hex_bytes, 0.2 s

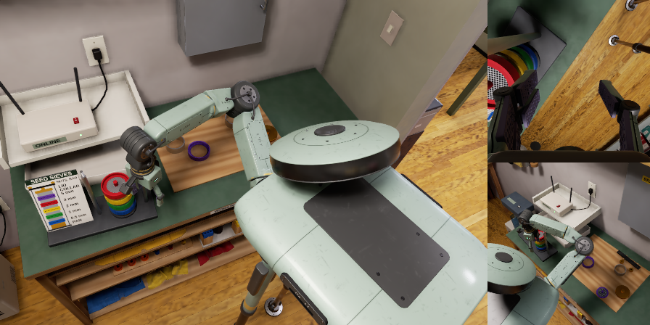R -189 968 571, -1 100 0, 85 1 -52, 77. Base. Camera 1975, 8 80 59, 99 -11 0

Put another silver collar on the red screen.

9BD8FE8A5800800800455800800800
